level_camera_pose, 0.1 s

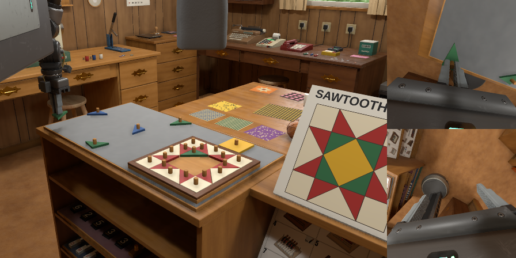R 2 16 223, 0 100 0, 3 0 -100, 110. L -489 435 1267, 0 100 1, 84 0 -55, 10. Base. Camera 1318, 0 37 93, 100 0 0
R501504306500600500503500400110 L378609567500600501584500445010 B500500500

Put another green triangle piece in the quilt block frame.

L390606559500600500584500446000
